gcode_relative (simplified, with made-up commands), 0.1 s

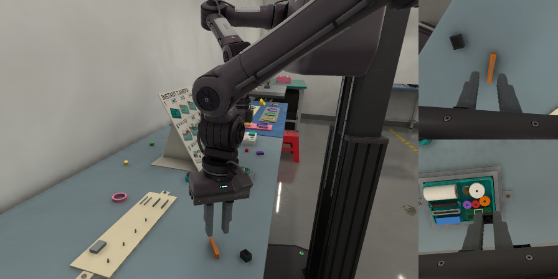R 276 -2 114, 0 0 -100, -27 -96 0, 13. L 340 383 56, 0 0 -100, 95 33 0, 24. Base. Camera 350 836 391, 2 -95 -31, -100 -3 3

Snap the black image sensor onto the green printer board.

T1 G91 G1 X-4.8 Y6.9 Z-11.3 A0.0 B0.0 C0.0 S0.2
